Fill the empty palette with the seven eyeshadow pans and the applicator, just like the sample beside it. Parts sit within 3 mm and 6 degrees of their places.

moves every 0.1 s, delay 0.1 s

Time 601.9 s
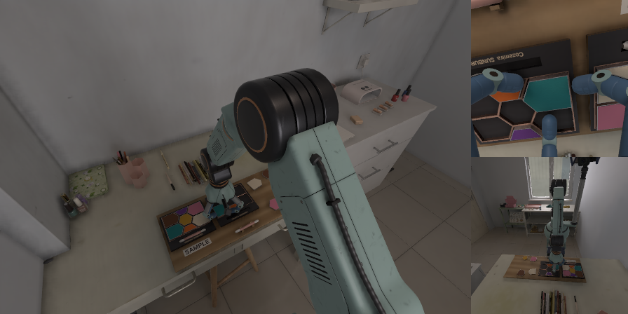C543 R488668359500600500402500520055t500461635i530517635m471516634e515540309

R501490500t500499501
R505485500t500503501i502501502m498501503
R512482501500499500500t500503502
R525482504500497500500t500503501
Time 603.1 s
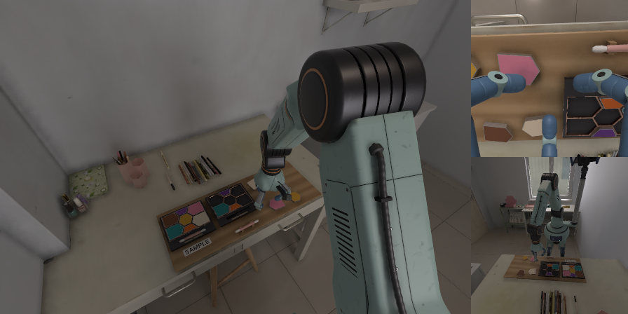C543 R532660365499600500400499503056t500464637i531518637m469518637e536532309

R516505502500498499500
R507503501
R502501500
hold
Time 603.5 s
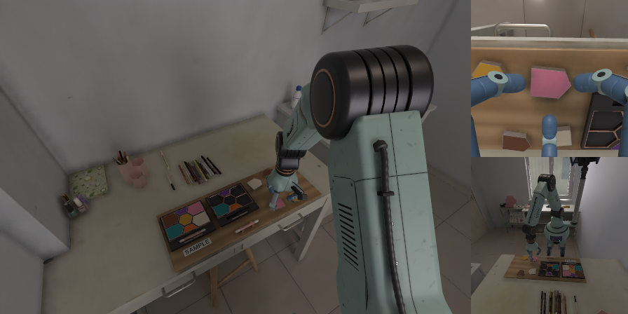C543 R538662366500600500400500500056t500464637i531518637m469518637e538533310

hold
R500508500
R500516500
R500517500
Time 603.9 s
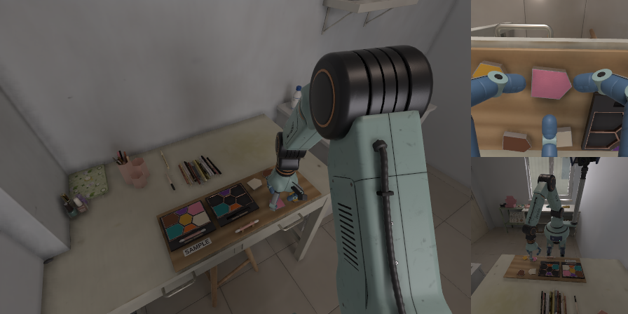C543 R538665366500600500400500500056t500464637i531518637m469518637e538535312

R500514500
R500510500
R500507500t500503498i496497495m504498495
R500505500t500505496m504498496
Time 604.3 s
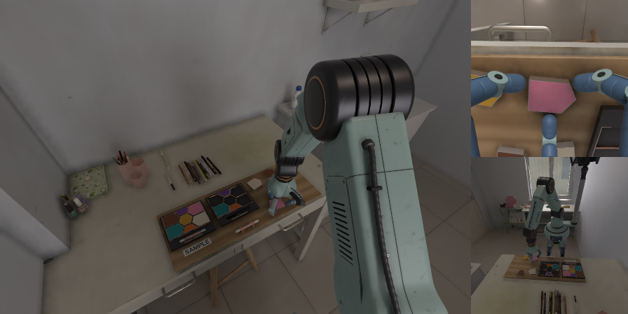C543 R538670366500600500400500500056t500464637i531518637m469518637e538537314

R500503500i496498496
Ri496498499m503498499
R500501500t500499502i498499499m501499499
Rt500500502i496498498m504498498
